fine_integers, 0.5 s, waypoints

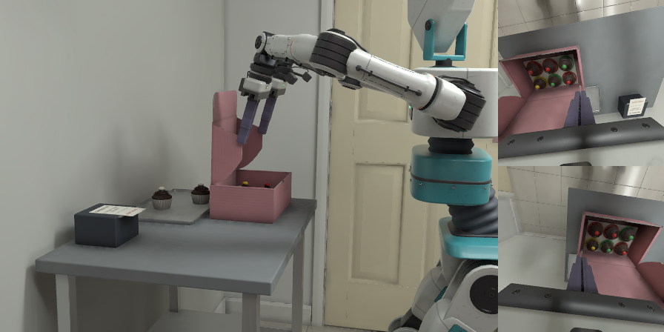R 584 -142 229, 27 0 -96, 0 100 0, 2. L 584 103 229, 28 0 -96, 1 100 0, 2. Base. Camera 191 1599 418, 24 -96 -17, -97 -24 1
58379,-14156,22910,66,28642,10,163,58441,10253,22907,103,28603,-13,163,0,0,0

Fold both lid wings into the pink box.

57423,-14155,22256,102,28073,68,8,57484,10256,22145,109,27845,-1,0,54,-7,-3
